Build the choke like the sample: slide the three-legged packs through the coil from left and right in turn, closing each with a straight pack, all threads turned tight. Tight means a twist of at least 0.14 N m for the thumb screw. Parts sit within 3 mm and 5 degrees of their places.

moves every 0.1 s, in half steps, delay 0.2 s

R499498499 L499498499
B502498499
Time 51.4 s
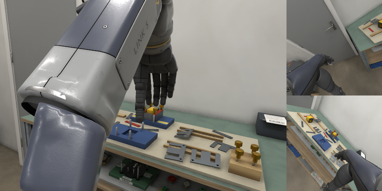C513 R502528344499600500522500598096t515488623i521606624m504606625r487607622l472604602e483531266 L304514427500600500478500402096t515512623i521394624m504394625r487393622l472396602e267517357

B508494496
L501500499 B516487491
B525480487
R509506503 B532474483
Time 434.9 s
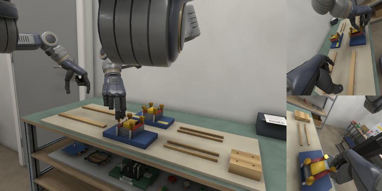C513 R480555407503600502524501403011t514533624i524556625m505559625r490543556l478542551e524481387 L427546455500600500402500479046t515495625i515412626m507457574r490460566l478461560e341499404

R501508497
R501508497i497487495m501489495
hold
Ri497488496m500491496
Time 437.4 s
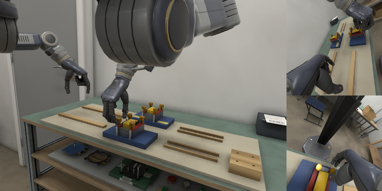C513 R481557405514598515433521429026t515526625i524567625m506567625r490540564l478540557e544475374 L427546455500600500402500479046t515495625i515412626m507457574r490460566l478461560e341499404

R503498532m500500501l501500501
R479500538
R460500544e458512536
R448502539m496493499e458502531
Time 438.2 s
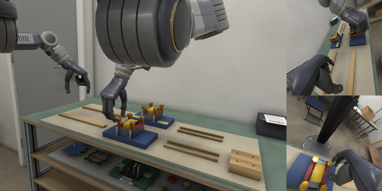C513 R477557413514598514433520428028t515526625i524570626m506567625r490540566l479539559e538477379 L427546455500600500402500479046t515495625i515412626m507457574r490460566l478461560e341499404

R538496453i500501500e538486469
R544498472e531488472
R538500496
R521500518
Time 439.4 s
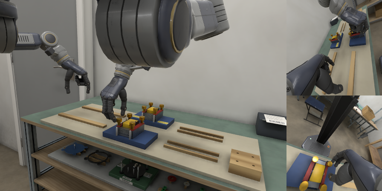C513 R477557413514598514433520428027t515526625i524570626m506566625r490540566l479539559e539478379 L427546455500600500402500479046t515495625i515412626m507457574r490460566l478461560e341499404

R540496452i500501500m500502500e536482470
R544498472e534490471
R538500496i500501500
R521500518
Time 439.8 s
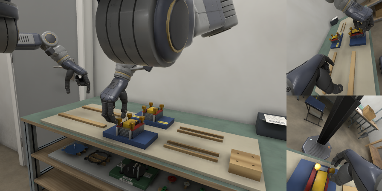C513 R480557405514598515433521429026t515526625i523566626m506567625r490540566l479539559e544475375 L427545455500600500402500479046t515495625i515412626m507457574r490460566l478461560e341499404

R502500533
R481500537
R462500543m499496500e460508532
R451502540m498491499
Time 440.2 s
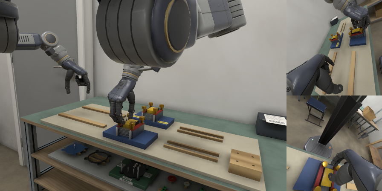C513 R486557407514598514433520428028t515526625i523567626m507571625r490540566l479539559e546476373 L427546455500600500402500479046t515495625i515412626m507457574r490460566l478461560e341499404

R458502522m498488498
R476502492i498491499m499497499
R497500463m500501500
R522496452i500499500e530482475
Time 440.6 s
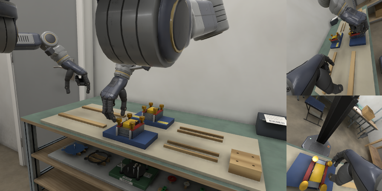C513 R477557413514598514433520428027t515526625i524570626m506566625r490540566l479539559e538478379 L427546455500600500402500479046t515495625i515412626m507457574r490460566l478461560e341499404

R538496453i500501500
R542500473
R538500496
R523500517
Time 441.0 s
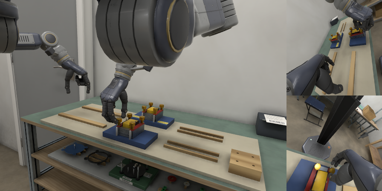C513 R480557405514598515433521429026t515526625i523567626m506567625r490540566l479539559e544475375 L427545455500600500402500479046t515495625i515412626m507457574r490460566l478461560e341499404

R503500532e485506515
R481500537e468508528
R462498543e459508533
R450500538m496492499
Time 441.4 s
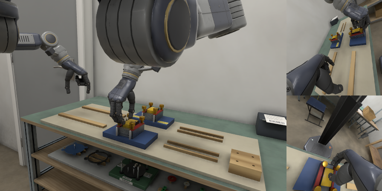C513 R486557407514598514433520428028t515526625i523567626m508570626r490540566l479539559e546476373 L427546455500600500402500479046t515495625i515412626m507457574r490460566l478461560e341499404

R455502522m497487498
R474502493i498491499m499496499
R497500465m501500500
R522498452i500499500m501502500e529488478
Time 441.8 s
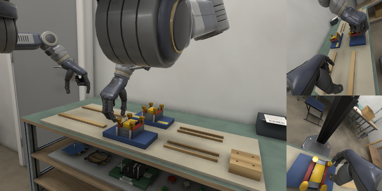C513 R477557413514598514433520428027t515526625i524570626m506567625r490540566l479539559e538478379 L427546455500600500402500479046t515495625i515412626m507457574r490460566l478461560e341499404

R538498453i500501500e536484470
R544498472e532490472
R538500496
R521500518
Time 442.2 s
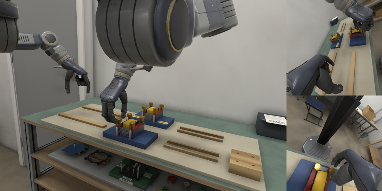C513 R480557405514598515433521429026t515526625i524567626m506567625r490540566l479539559e544475375 L427545455500600500402500479046t515495625i515412626m507457574r490460566l478461560e341499404

R503500532
R481498537
R462498543e459506533
R450502538m496491499
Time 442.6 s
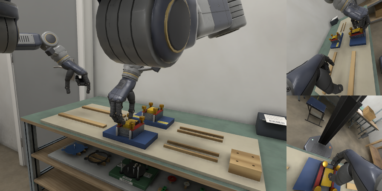C513 R486557407514598514433520428028t515526625i524567626m508570626r490540566l479539559e546476373 L427546455500600500402500479046t515495625i515412626m507457574r490460566l478461560e341499404

R457502525m497487498
R474502511i497491499m499496499
R492500497i499496499m501500500
Ri500499500m501502500
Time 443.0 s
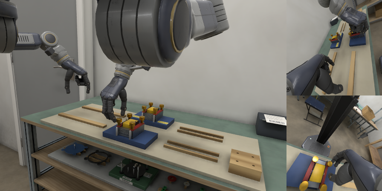C513 R477557413514598514433520428027t515526625i524570626m506566625r490540566l479539559e538478379 L427546455500600500402500479046t515495625i515412626m507457574r490460566l478461560e341499404

Ri501501500
hold
hold
R500500500
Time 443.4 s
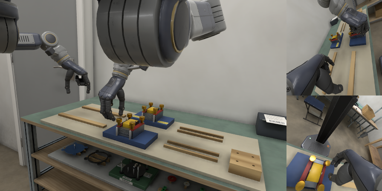C513 R476557413514598515433521429026t515526625i524567625m506567625r490540566l479539559e538478380 L427545455500600500402500479046t515495625i515412626m507457574r490460566l478461560e341499404

R500500500
hold
hold
hold
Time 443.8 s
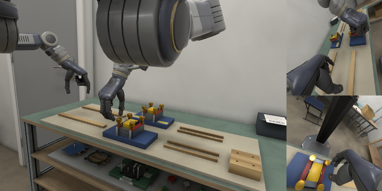C513 R476557414514598515433521429026t515526625i524567625m506567625r490540566l479539559e538478380 L427546455500600500402500479046t515495625i515412626m507457574r490460566l478461560e341499404

R500500479
R505500461
R521498455e527488479
R538498457e536484470
R545498474e532490472
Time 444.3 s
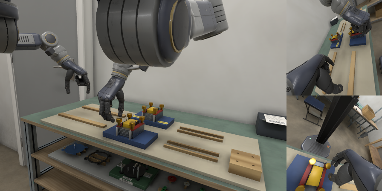C513 R476558410514598515433521429026t515526625i524567625m506567625r490540566l479539559e540477378 L427546455500600500402500479046t515495625i515412626m507457574r490460566l478461560e341499404

R539500493
R522500516
R503500532
R480498540
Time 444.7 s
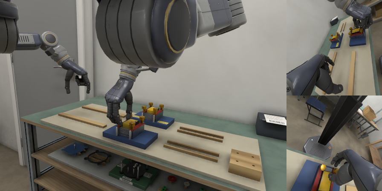C513 R485557405514598515433521429026t515526625i524567625m506567625r490540566l479539559e547475372 L427546455500600500402500479046t515495625i515412626m507457574r490460566l478461560e341499404

R461498546e459506533
R451502540m497490499
R457504521m498488498
R476502492i497491499m499497499
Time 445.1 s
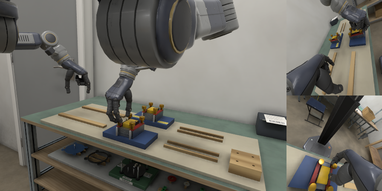C513 R482557410514598513434519428032t515526625i526571626m508576627r490540566l479539559e542477377 L428545454500600500402500479046t515495625i515412626m507457574r490460566l478461560e341499404

R497498463m500501500
R522498452i500499500e529488478
R539498454e536484470
R544498472i500501500e532490472
